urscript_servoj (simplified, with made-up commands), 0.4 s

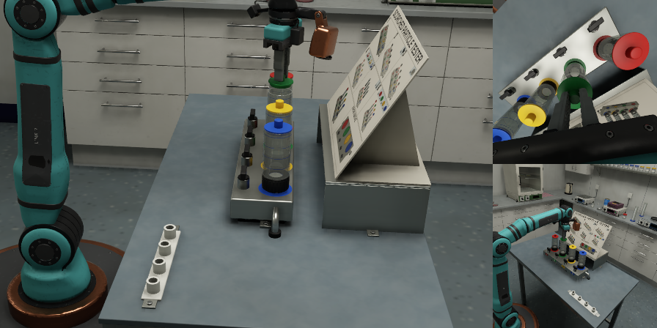R joints -36 -2 88 0 94 26, 526 333 241, 0 0 -100, -16 99 0, 16. Base. Camera 1332 -956 753, -51 74 -44, 81 58 2
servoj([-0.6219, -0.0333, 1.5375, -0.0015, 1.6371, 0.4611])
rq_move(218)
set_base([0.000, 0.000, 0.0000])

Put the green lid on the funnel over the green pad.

servoj([-0.6217, -0.0344, 1.5428, 0.0000, 1.6308, 0.4613])
rq_move(254)
set_base([0.000, 0.000, 0.0004])
